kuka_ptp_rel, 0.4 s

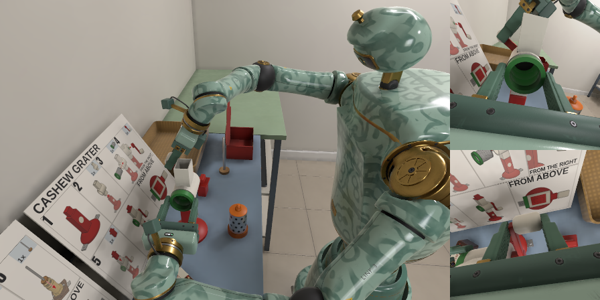R joints 112 -1 -89 70 -142 100 41, 633 56 1015, 53 1 -85, 2 -100 0, 47. L joints 50 27 -12 70 -88 105 -111, 579 183 976, 2 -100 10, -100 -2 -2, 57. Torso joints 239. Base. Camera 412 663 1436, 10 -84 -53, -99 -12 -1

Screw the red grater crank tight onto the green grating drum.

R: PTP_REL {A1 -0.06, A2 0.02, A3 -0.01, A4 0.01, A5 -0.02, A6 -0.03, A7 0.02}
R: GRIP(41.3)
L: PTP_REL {A1 -1.78, A2 -0.39, A3 1.92, A4 2.27, A5 -0.28, A6 -2.09, A7 21.54}
L: GRIP(68.2)
